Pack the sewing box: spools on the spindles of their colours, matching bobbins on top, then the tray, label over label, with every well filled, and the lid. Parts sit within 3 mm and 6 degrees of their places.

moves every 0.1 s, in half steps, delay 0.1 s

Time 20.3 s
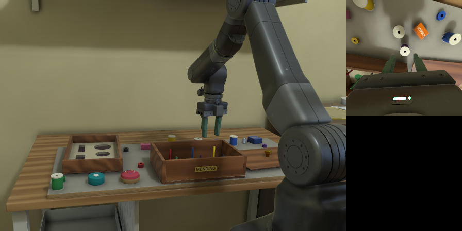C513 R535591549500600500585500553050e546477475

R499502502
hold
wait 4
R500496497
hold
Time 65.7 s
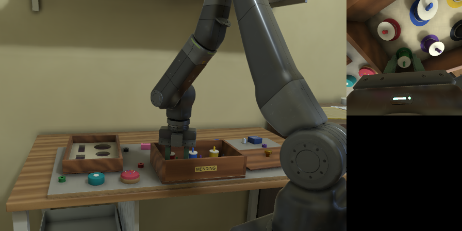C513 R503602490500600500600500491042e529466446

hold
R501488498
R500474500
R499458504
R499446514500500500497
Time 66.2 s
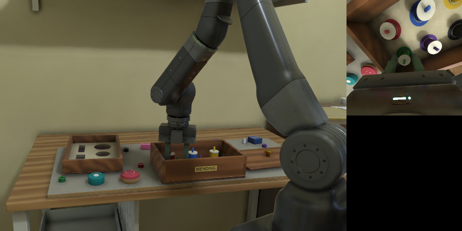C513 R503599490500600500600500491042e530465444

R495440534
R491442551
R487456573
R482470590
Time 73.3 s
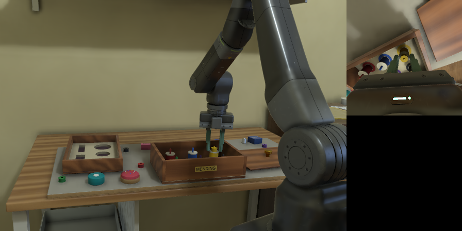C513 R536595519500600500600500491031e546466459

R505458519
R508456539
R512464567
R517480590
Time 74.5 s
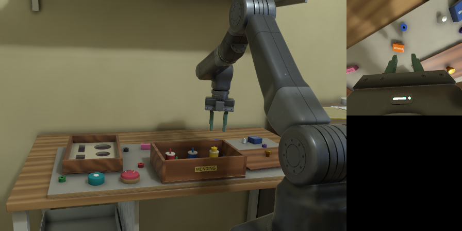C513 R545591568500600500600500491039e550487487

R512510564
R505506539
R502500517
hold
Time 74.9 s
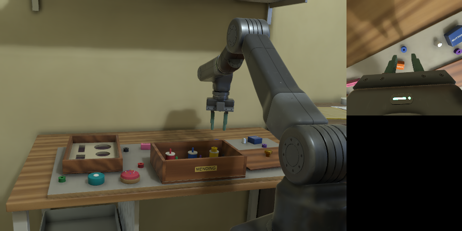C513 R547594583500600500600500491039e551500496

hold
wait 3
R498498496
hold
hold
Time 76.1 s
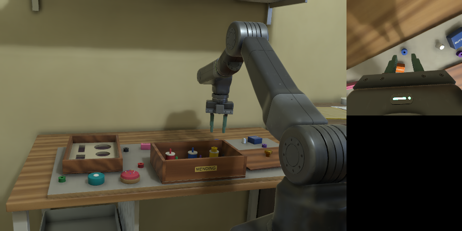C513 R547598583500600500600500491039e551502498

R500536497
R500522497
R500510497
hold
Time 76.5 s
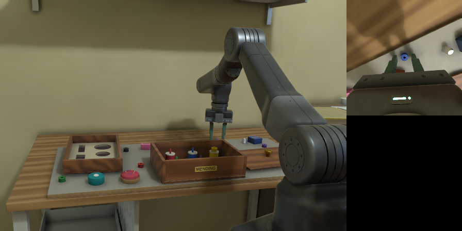C513 R547606583500600500600500491039e550506500

hold
R500496497500500500476
R500498497
hold
R500500500
hold
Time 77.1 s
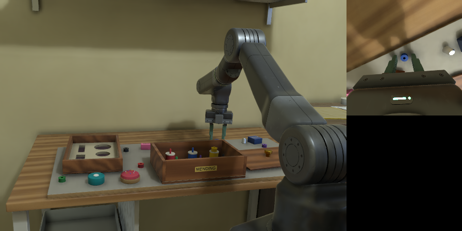C513 R547607583500600500600500491031e550506500

hold
R500498497
R500498497500500500494
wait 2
R498490493500500500490
R495478486
R487462470
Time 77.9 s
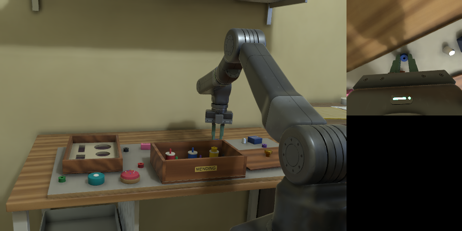C513 R547606583500600500600500491020e550506500

R481452453
R472444434
R466446419
R460454407
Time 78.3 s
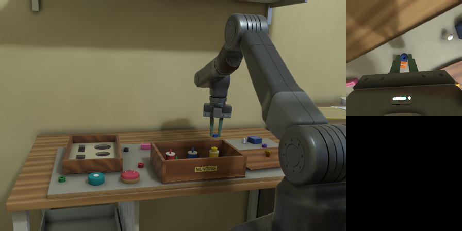C513 R543597574500600500600500491020e549494492

R458462400
R457470395
R455478393
R455484393
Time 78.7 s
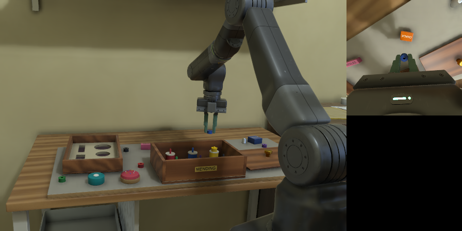C513 R534589554500600501600500491020e546479477

R455486393
R455490393
R456496396
R462500408
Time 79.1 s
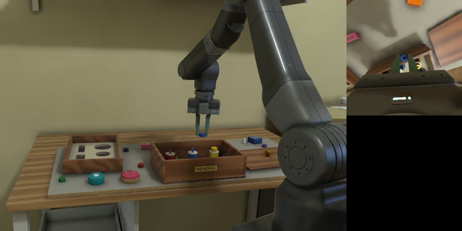C513 R524587531500600501600500491020e543469462

R470502424
R478502446
R487500465
R493500482
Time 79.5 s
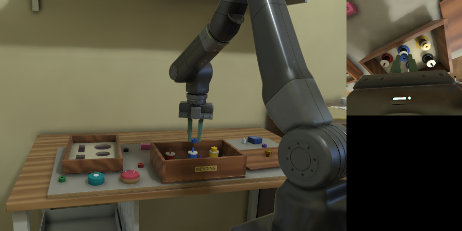C513 R517587515500600500600500491020e541464452

hold
hold
hold
hold
hold
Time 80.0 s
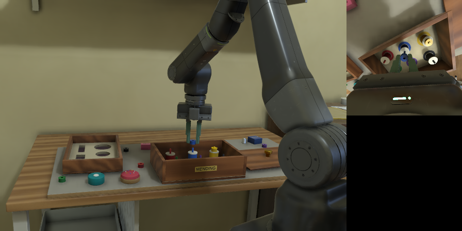C513 R516587513500600500600500491020e541464451

R503498500
hold
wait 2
R501508498
R501516498
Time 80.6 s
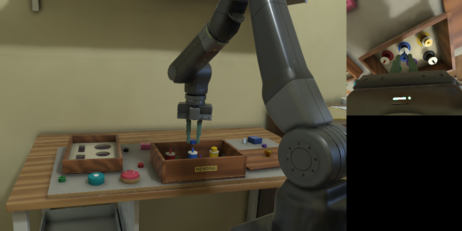C513 R517587513500600500600500491020e541464451

R501518498
R501518498
R501520498
R501522498
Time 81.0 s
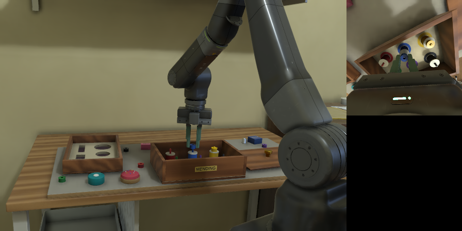C513 R517592513500600500600500491020e539465453

R501516498
R501508498
hold
hold
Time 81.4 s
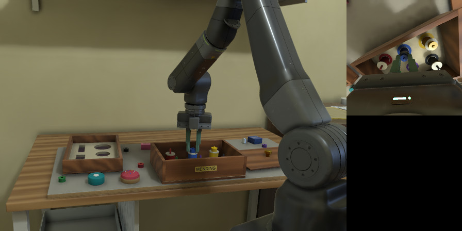C513 R517595513500600500600500491020e538467455

R501500498
hold
R501500498500500500511
hold
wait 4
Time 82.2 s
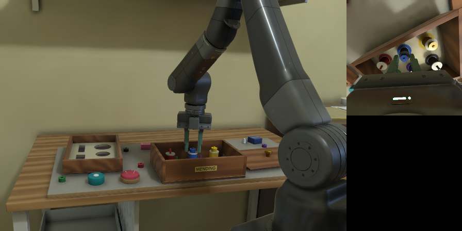C513 R517595513500600500600500491031e538467456

R501486498
R498474496500500500508
R486464492
R472460487
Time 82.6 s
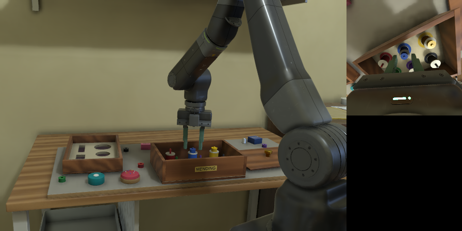C513 R516592513500600500600500491039e539466454

R451460478
R433464469
R415478463
R404490457
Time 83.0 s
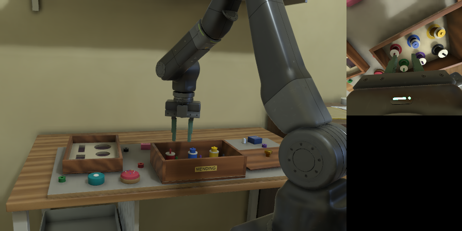C513 R505584508500600500600500491039e537463448

R399500454
R398504455
R400506457
R401508455
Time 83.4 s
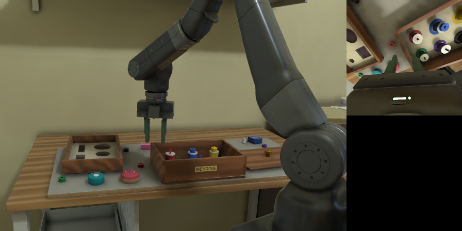C513 R483584499500600500600500491039e528465444

R401512455
R401514458
R401514458
R403514456
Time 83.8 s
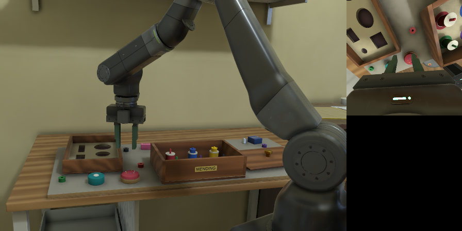C513 R461587490501600500600500491039e516471441

R401516455
R401516458
R401516458
R406514459
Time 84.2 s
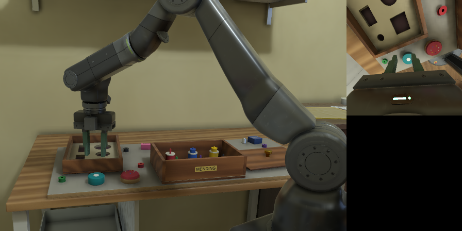C513 R440591481501600500600499491039e504479437

R418512463
R432510471
R451506478
R471504485
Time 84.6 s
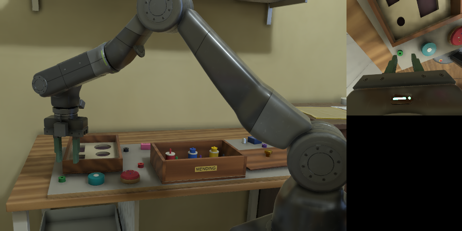C513 R422594474500600500600500491039e493488434

R488500493
hold
R503498500
hold
hold
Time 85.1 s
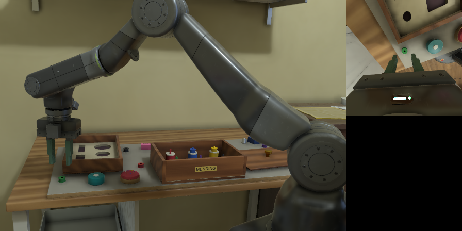C513 R420594473500600500600500491039e491491433

hold
R504498501
hold
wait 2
R503518500
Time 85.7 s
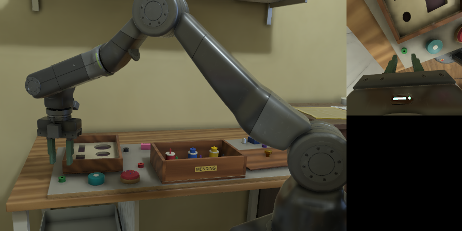C513 R420594473500600500600500491039e491491433

R503538500
R503550500
R502546501
R503536500
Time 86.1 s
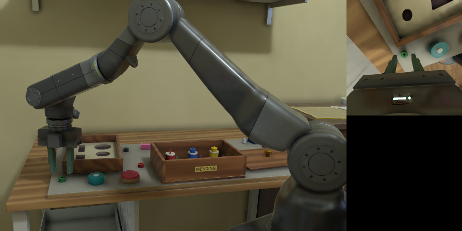C513 R420602473500600500600500491039e489494434

R503522500
hold
R503502500
hold
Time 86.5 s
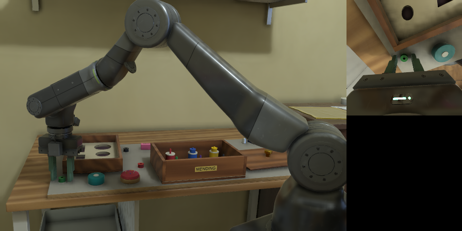C513 R420607473500600500600500491039e487496434

R503498500500500500476
R501498498
hold
R502500501
hold
R503498500
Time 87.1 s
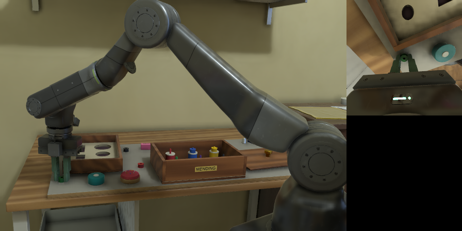C513 R420607473500600500600500491019e487497434

R503498500500500500495
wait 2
R507490500500500500490
R514478501
R529464505
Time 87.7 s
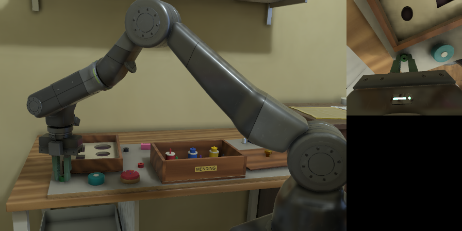C513 R420606473500600500600500491019e487496434

R545454507
R566448512
R584450516
R595458520
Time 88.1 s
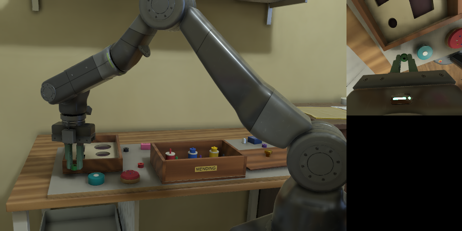C513 R431597475500600500600500491019e495487434

R603468520
R607478521
R610482521
R611484522
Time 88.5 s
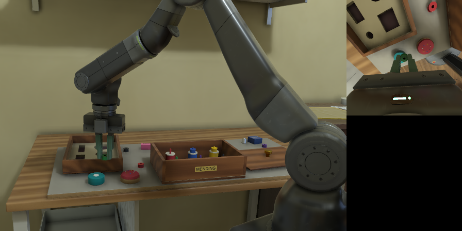C513 R453591480500600500600500491019e508475435

R610484523
R610486523
R610488521
R610490521
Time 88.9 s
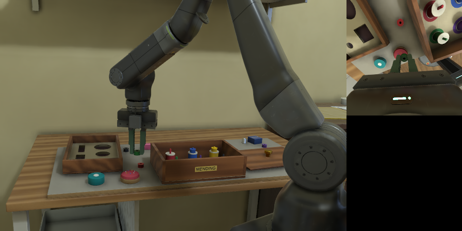C513 R476588485500600500600500491019e522466437

R607492521
R594498518
R576500515
R554500511
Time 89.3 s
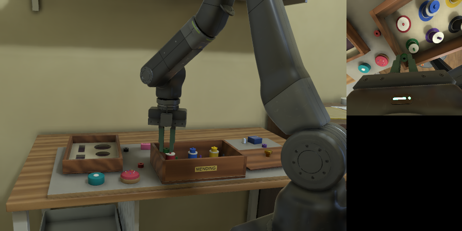C513 R497587489500600500600500491019e533461438

R536500505
R519502502
hold
hold
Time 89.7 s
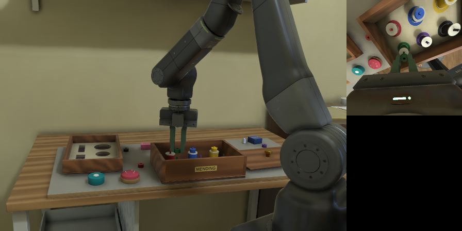C513 R503587490500600500600500491019e537460438

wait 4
R500498497
hold
hold
hold
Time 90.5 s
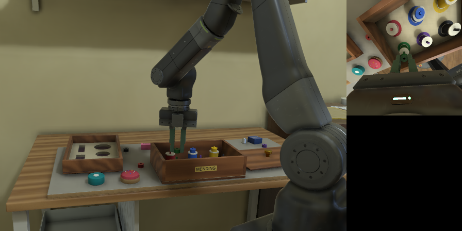C513 R503587490500600500600500491019e537460438

R502508501
R502516501
R500520500
R501518498
R501520498
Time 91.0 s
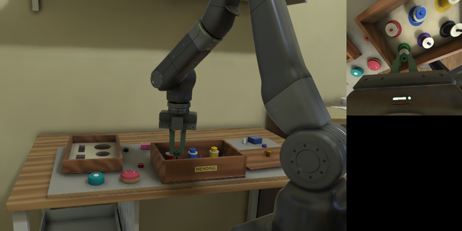C513 R503590490500600500600500491019e535461440

R501522498
R501518498
R501510498
hold
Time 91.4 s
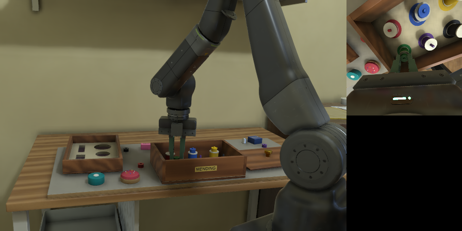C513 R503595490500600500600500491019e533463442

hold
R503500500500502500512
hold
hold
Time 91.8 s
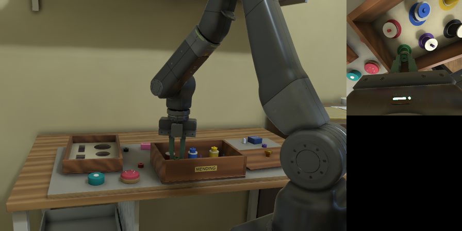C513 R503595490500600500600500490019e533463442

R501500498
hold
hold
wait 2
R501486498
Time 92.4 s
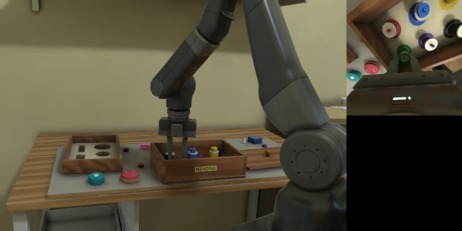C513 R503595490500600500600500490031e533463442

R504470501502500501508
R513454510
R524448521
R542456537
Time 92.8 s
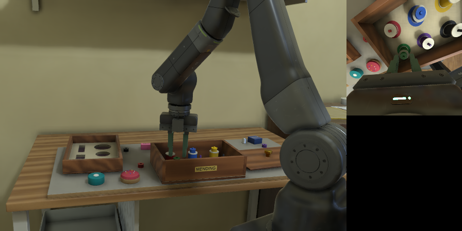C513 R504590491500600501600500490031e536461440

R561468552
R576484565
R583494573
R585500577
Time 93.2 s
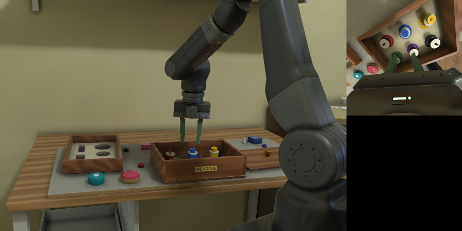C513 R516583501500600500600500490039e544459442

R586502578
R588502576
R586502575
R586504575
